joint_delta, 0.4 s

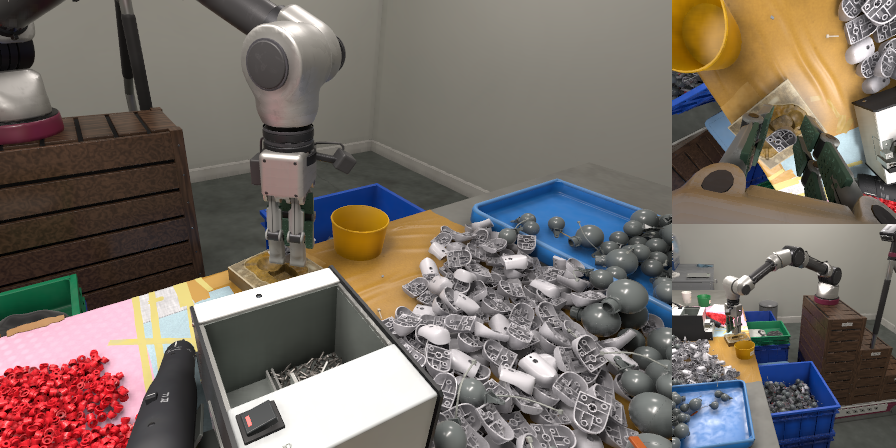R joints -32 64 52 0 64 -15, 939 265 828, 1 1 -100, 73 -68 0, 38. Camera 1377 51 1131, -73 48 -48, 53 84 3

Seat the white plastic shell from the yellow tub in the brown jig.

R500506496501500499492
